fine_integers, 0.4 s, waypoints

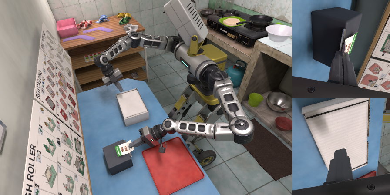R 505 -60 145, -29 26 -92, -95 -3 30, 0. L 558 297 85, 91 -14 -39, 39 -5 92, 0. Base. Camera 598 783 832, -20 -70 -68, -93 35 -9
50523,-6042,14460,21455,-21681,-6208,0,55759,29710,8518,15796,13740,8967,23,0,0,0

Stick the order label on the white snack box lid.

50544,-6029,14457,21453,-21680,-6207,0,54432,26954,12152,16563,13967,8549,0,-6,4,1
